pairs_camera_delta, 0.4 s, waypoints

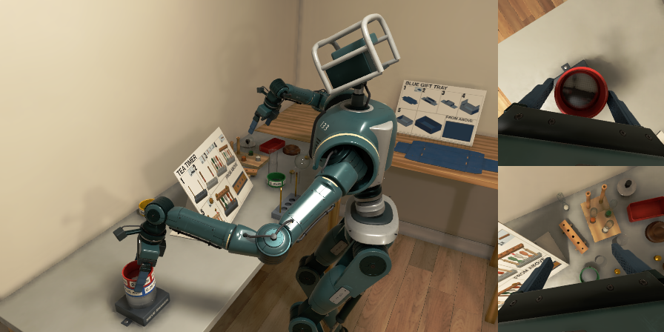R 46 -169 1738, -35 66 67, 62 -37 69, 110. L -303 296 1112, -35 87 34, -24 -44 86, 98. Base. Camera 898, 0 -89 -46

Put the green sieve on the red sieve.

R: position x=-2 y=-1 z=+5 | L: position x=+1 y=-6 z=-3 rotation rx=-0.1 ry=+0.0 rz=+0.1 grip=+6 | base forward=+0 left=+0 turn_left=+0.0
